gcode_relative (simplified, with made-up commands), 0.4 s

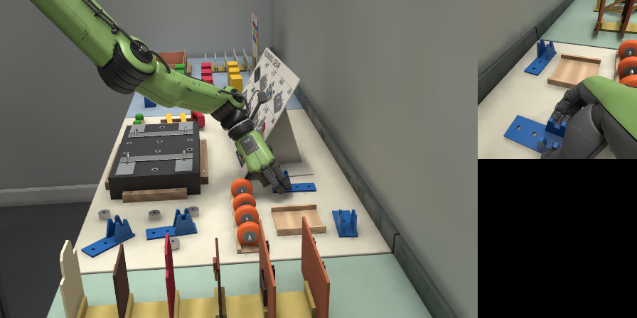R 321 -646 28, 37 -43 -83, -89 -42 -18, 42, tips 15 18 124, 23 75 125, 6 76 125, -10 40 66. Base. Camera -778 -902 566, 87 29 -39, 30 -95 -3

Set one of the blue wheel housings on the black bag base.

G91 G1 X0.0 Y0.0 Z0.0 A0.0 B0.0 C0.0 S31.4
M100 (thumb) 0.0 6.7 -0.5
M100 (index) 0.0 -4.3 -0.1
M100 (middle) 0.0 -6.3 0.0
